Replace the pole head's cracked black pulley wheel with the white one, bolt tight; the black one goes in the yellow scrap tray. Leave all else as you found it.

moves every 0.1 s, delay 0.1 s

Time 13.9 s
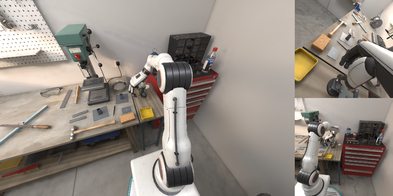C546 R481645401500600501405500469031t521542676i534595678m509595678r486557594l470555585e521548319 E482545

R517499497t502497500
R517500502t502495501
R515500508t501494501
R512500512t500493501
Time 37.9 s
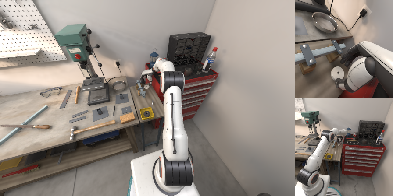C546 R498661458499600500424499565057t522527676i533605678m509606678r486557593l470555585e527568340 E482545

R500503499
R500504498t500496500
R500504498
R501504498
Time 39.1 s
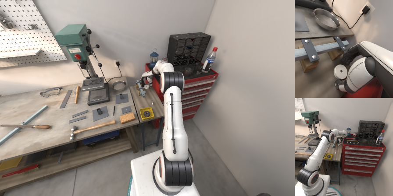C546 R498666457499600500424499565068t521522676i533611678m509611678r486557593l470555585e527569341 E482545

R501501499
R500501499
R500502499
R500499499
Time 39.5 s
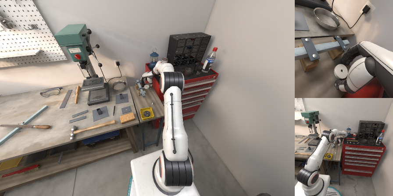C546 R498667457499600500424499565068t521522676i533611678m509611678r486557593l470555585e527570341 E482545

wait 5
Rt500502501i500499500m500499500
Rt500507500i500493500m500493500
Rt500513500i500488500m500488500
Rt500512500i500487500m500487500
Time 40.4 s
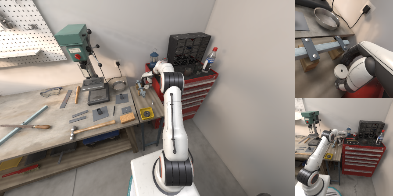C546 R498667457499600500424499565060t521526677i533606678m509607678r486557593l470555585e527570341 E482545

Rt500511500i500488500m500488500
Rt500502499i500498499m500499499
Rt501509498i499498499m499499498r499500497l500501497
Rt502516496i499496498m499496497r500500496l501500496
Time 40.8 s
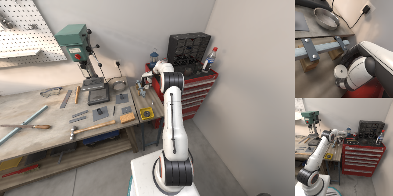C546 R498667457499600500424499564050t521529677i534600679m509600678r486557593l470555584e527570341 E482545

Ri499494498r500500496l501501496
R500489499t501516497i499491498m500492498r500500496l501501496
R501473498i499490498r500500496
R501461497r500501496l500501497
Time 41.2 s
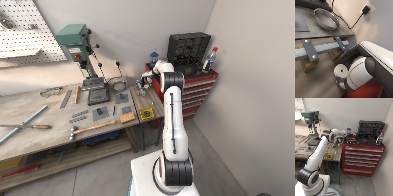C546 R498664457499600500424499564048t522531676i533600678m509600678r486557588l470557579e527569341 E482545

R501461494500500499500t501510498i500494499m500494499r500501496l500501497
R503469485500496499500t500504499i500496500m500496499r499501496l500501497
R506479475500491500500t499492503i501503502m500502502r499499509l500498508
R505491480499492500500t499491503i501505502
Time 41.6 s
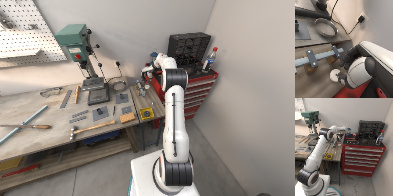C546 R499649453500600501421499561021t523547673i533589676m509590676r486558583l470558575e527562335 E482545

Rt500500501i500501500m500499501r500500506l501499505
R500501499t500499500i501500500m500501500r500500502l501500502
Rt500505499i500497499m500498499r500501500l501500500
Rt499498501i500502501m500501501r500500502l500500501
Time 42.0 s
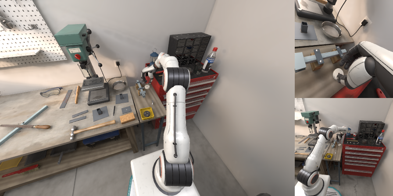C546 R500648449500600500418500557029t522542676i534593678m509593677r486557593l470555584e528560333 E482545

R499504504500501500500m500501501r500500501
R498515517500503500500t500493501i500507501m500506501
R497523523500503500500t500488500i500511500m500511500
R498525514500502500500t500486500i500511500m500513500
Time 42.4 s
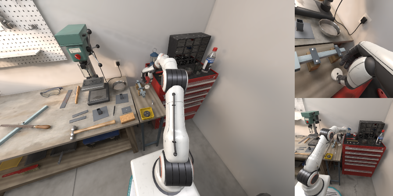C546 R499652454500600500420500559038t521538677i534597678m509596678r486557594l469556584e527563336 E482545

R499519503
R500511499i500503500
R500505499
hold
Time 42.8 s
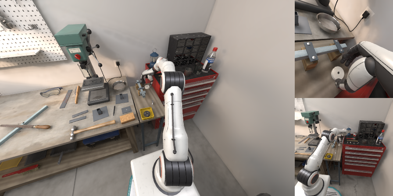C546 R499660457500600499420500560060t521526677i534607678m509607678r486557594l469556584e527569341 E482545

hold
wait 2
R500500499t500497500i500504500m500503500
R500502499t500496500m500504500
R501504499
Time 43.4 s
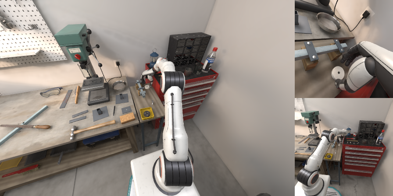C546 R499661457500600500420500560064t521524677i534609678m509609678r486557594l469556584e527569340 E482545

R501505499
R501504499
R500504499
R500504499
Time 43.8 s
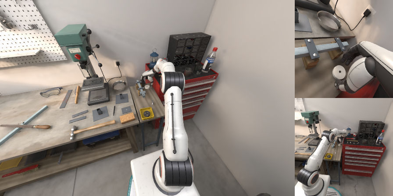C546 R499663457500600500420500560068t521522677i534611678m509611678r486557594l469556584e527569341 E482545

R500504499
R501504499
R501504499
R500504499
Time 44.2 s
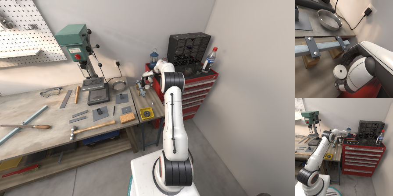C546 R499665457500600500420500560068t521522677i534611678m509611678r486557594l469556584e527570341 E482545

R500502499
R500502499
R500502499
R500502499
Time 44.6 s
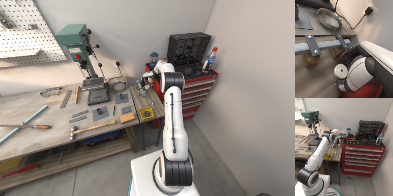C546 R499667457500600500420500560068t521522677i534611678m509611678r486557594l469556584e527571342 E482545

R500499499
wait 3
Ri500501500
Ri500501499
Rt500504500i500497500m500497500
Rt500510500i500491500m500491500
Rt500512500i500488500m500488500
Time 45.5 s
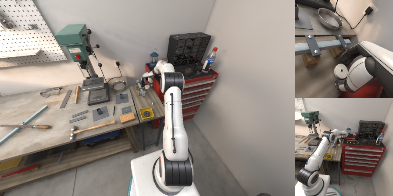C546 R499667457500600500420500560064t521524677i534609678m509609678r486557594l469556584e527571342 E482545

Rt500511500i500488500m500487500
Rt500499500i500499500m500497500
Rt501506498i499499499m500499498r500500499l501500499
Rt501513497i499497498m500497497r500500496l501501496
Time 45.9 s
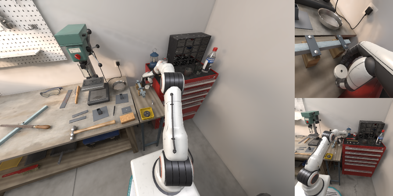C546 R499667457500600500420500560051t521528677i534601678m509601679r486557594l469556584e527571342 E482545

Rt501516497i499494499m500495498
R500496499m500494498r500500496l501501496
R501483498i499492499m500493499r500500496l501501497
R501469497m500492498r500501496l501501497
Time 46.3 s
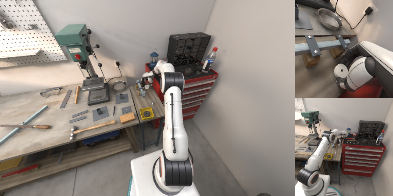C546 R499666456500600500420500560049t521532676i533602678m509602678r486557589l470557580e527571342 E482545

R501461496r500501496l500501497
R501464494500499500500
R504472483500495500500m500493498r500501496l500501497
R507481470500490500500
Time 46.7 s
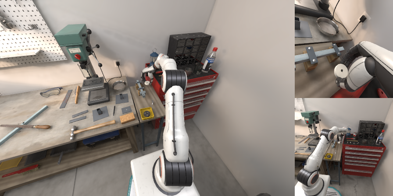C546 R500651454500600501419500559049t521531676i533601678m509601678r486558584l470558576e528565338 E482545

R509488460499486500500r499501497l500501497
R510492454499483500500r499502498
R511494452499482501500
R511493451498482500500
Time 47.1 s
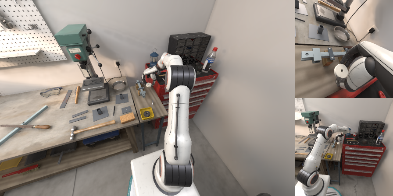C546 R504646437500600502408499540049t521531676i533601678m509601678r486560580l469559573e530555329 E482545

R511494451498483500500r500502499
R509494453498483500500
R506497457497483500500
R502499463497483500500
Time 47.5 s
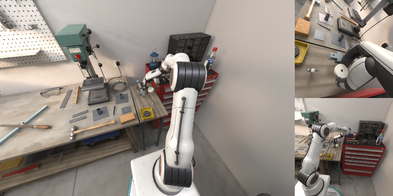C546 R508643417500600502401499515049t521531676i533601678m509601678r486561580l469559572e531547318 E482545

R497503469498482499500
R493504473498482499500
R492506474498482500500
R492506475498483500500
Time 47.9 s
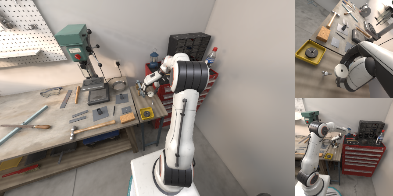C546 R506644403500600502401500488049t521531676i533601678m509601678r486561580l469559572e530545314 E482545

R488507478498483500500
R484509482498483500500
R483511489499486500500
R483511496499491500500
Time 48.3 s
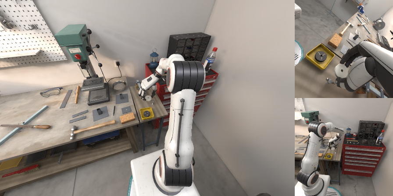C546 R500648395500600501407500463049t521531676i533601678m509601678r486561580l469559572e528545315 E482545

R488508499499495500500
R494504500499497500500
hold
R500500499
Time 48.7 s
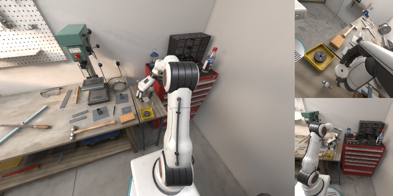C546 R496651395500600500410500456049t521531676i533601678m509601678r486561580l469559572e525547318 E482545

hold
hold
hold
R498499502
R497500506499500499500
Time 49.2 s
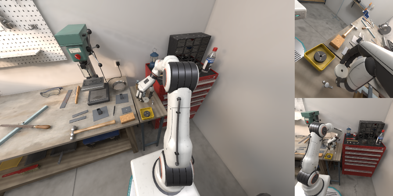C546 R496651395500600500410500456049t521531676i533601678m509601678r486561580l469559572e525547318 E482545

R496500510
R496499512
R496499513
R496499513501500500500
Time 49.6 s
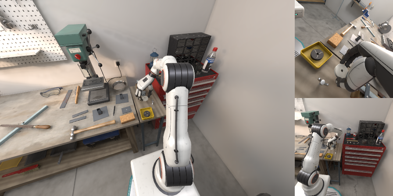C546 R494651400501600498410500456049t521531676i533601678m509601678r486561580l469559572e524550322 E482545

R496499513
R496499512
R496499510
R497499508
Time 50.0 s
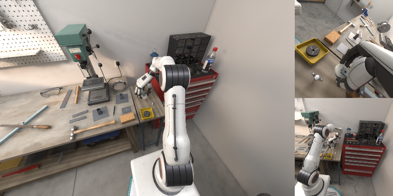C546 R492652406501600499410500456049t521531676i533601678m509601678r486561580l469559572e524554327 E482545

R498499506
R499499504
R500499502
hold
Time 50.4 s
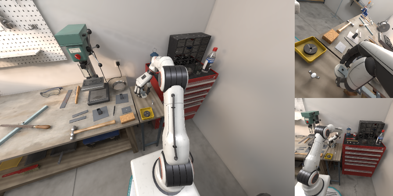C546 R491651408501600498410500456049t522531676i534601678m509601678r486561580l469559572e523556329 E482545

hold
R500499499
hold
R500499500500500500500
hold
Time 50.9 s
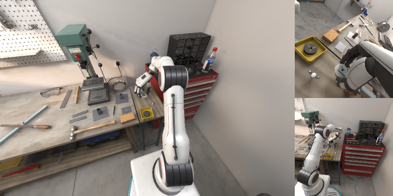C546 R491651408501600499410500456049t522531676i534601678m509601678r486561580l469559572e523556329 E482545

R500499499
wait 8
Rt500508499i500496499m500497499l499500500
Rt500501500i500499500m500499500r501500500
Rt500499500i500501500m500501500
Rt500499500i500502500m500502500
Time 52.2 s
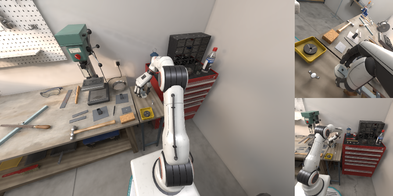C546 R491651408501600499410500456051t522530677i534602678m509602678r486561580l468559572e523556329 E482545

Rt500499500i500502500m500502500r499500500l501500500
Rt500498500i500503500m500503500
Rt500496500i500503500m500503500
Rt500497500i500503500m500503500r500499502l501500502
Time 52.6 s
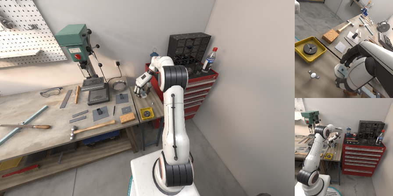C546 R491651408501600499410500456056t522528677i534605678m509605678r486561580l468559572e523556329 E482545

Rt500499500l502496504
Rr500497509l501498504
R501495499r500499506l501498508
R501484498r500499503
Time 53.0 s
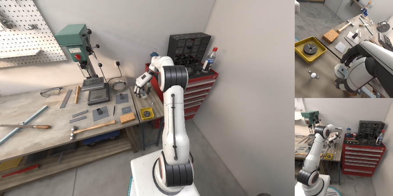C546 R491651408501600498410500456060t522526677i534607678m509607678r486559586l469557577e523556329 E482545

R508480494501502500500r500500503l501499505
R521486487501507500500
R531495482500509501500r500500503l500500502
R537504479500508501500r500500503
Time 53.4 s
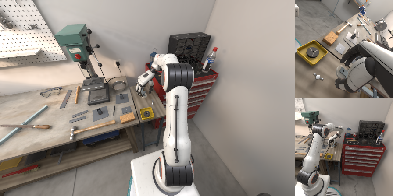C546 R497645405501600500407501462060t522526677i534607678m509607678r486559590l470555583e525551324 E482545

R534510480500506501500
R525512485500503500500r500499502
R516510491
R509506495
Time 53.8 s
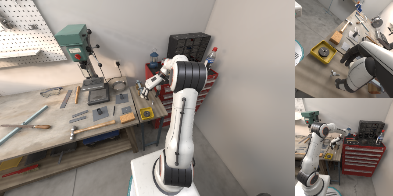C546 R510650397499600500405499470060t522526677i534607678m509607678r486558593l469556584e531546317 E482545

R504502497
hold
hold
hold
R500506498t500505500i500494500m500495500
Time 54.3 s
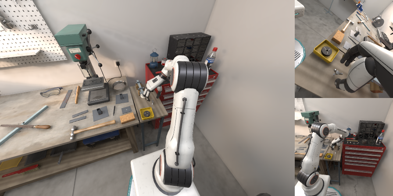C546 R511651397500600500405500469060t522526677i534607678m509607678r486558593l469556584e531546317 E482545

R499514498t500511500i500489500m500489500
R499517498t499512500i500487500m500488500
R499516498t499511500i500487500m500487500
R500512498t500509500i500494500m500494500
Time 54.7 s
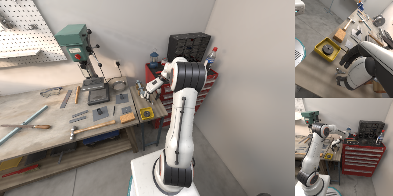C546 R511657396500600500405500469036t521537677i534595678m509595678r486557593l469556584e531547318 E482545

R500507499t500503500i500496500m500495500
Rm500499500
Rt500503499i499496499m500496499
Rt500502500i500499500m500499500
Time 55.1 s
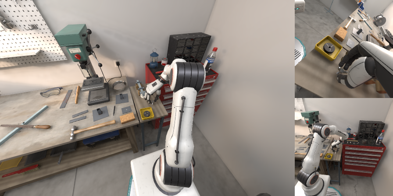C546 R511660396500600500405500469025t521542677i534589678m509589678r486557593l469556584e531548320 E482545

Rt500503499i500498499m500498499
Rt500501500i500499500m500498500
Rt500504500i500496500m500495500
Rt500503501
Rt500503500i500496500m500495500
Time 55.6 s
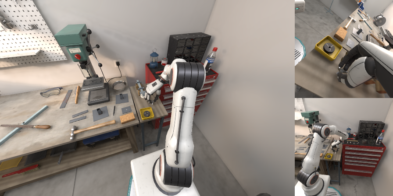C546 R511660396500600500405500469018t522546676i534585678m509585678r486557593l469556584e531548319 E482545

Rt500504500i500495500m500495500
Rt500505500m500495500
Ri500495500m500495500
Rt500502499i500499499m500499499
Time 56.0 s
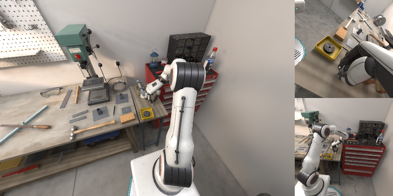C546 R511660396500600500405500469008t522550677i534580678m509579678r486557593l469556584e531548319 E482545

Rt500507497i499497498m499498498r500500498l501500498
Rt501512496i498496498m499496497r500500496l501501496
R500497499t501512496i498495498m499494497r500500496
R500487499r500500496l501501496
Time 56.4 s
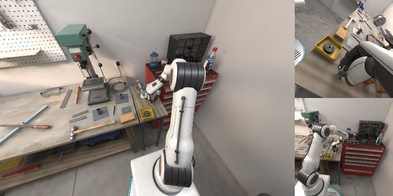C546 R511660396500600500405500469006t522551676i534580678m509579677r486557591l470556582e531548319 E482545

R500476500i499494498m500495498r500500496l501501497
R496468501r500501496l500501497
R491466504r499501496l500501497
R486465508
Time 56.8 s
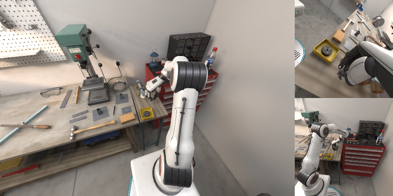C546 R510651397500600500405500469006t522552676i533580678m509578677r486558586l470557578e531546316 E482545

R481466510r499501496l500501497
R474477514
R469489517t500510497r500501497l500501497
R470498517r500502498
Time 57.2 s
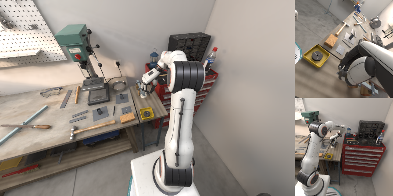C545 R502637402500600500405500469006t522552676i533580678m509578677r486559581l469559574e528546317 E482545

R476502513
R487503507
hold
hold
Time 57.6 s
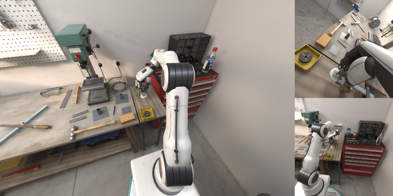C546 R491638408501600499405500469006t521552676i533580678m509578677r486560580l469560572e525550322 E482545

hold
R501500499
hold
hold
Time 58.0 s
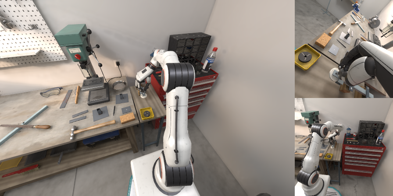C546 R492638408500600500405500469006t521552676i533580678m509578677r486560580l469560572e525550322 E482545

hold
R500500499500500501500
R501500499500500502500
R501501499499500503500
R501502500499500503500
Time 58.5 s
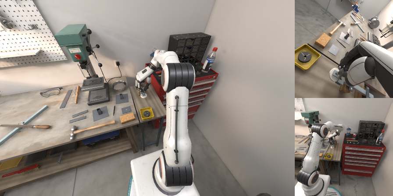C546 R492638408499600500405499469006t521552676i533580678m509578677r486560580l469560572e525550322 E482545

R501503500
R501503499500500501500
R500504499
R500504499
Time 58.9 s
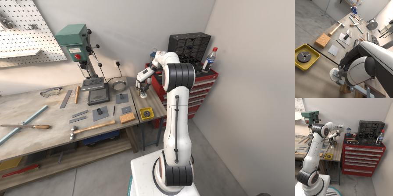C546 R492639408496600499405495469006t521552676i533580678m509578677r486560580l469560572e526551323 E482545

R500504499
R500504499
R500504499
R500504499
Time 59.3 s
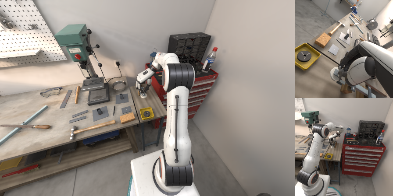C546 R492642408495600499405495469006t521552676i533580678m509578677r486560580l469560572e526551324 E482545

R501504499
R501504499
R500504499
R500504499
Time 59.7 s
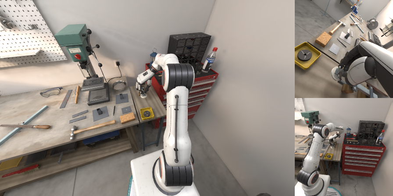C546 R492644408495600499405495469006t521552676i533580678m509578677r486560580l469560572e526551324 E482545

R500504499
R500504499
R500503499
R500499499
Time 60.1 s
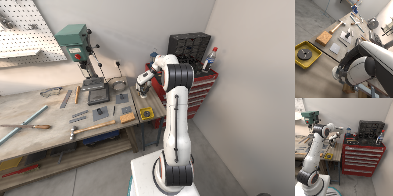C546 R492646408495600499405495469006t522552676i533580678m509578677r486560580l469560572e526552325 E482545

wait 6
Rt500505499i500497499m500498499
Rt500499500i500501500m500501500
hold
Rt500499500i500502500m500502500
Rt500498500i500502500m500502500
Rt500497500i500503500m500503500
Rt500491500i500509500m500511500r500497504l500499502
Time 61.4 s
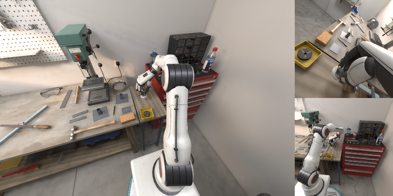C546 R491646408495600499405495469011t521549676i534582678m509581678r486560580l469560572e526552325 E482545

Rt500489500i500512500m500513500r500497509l501497508
Rt500492500m500510500r500497509l501498505
Rr500500503l502497505
Rr500500503l501498504
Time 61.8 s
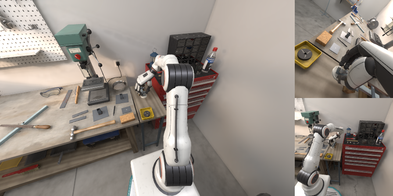C546 R491646408495600499405495469034t521539676i534594678m509593677r486557588l469557578e526552325 E482545

Rr500500503
R500497496500500498500l500500503
R498493490501500496500r500500503l500500502
R494492486501500496500l500501502
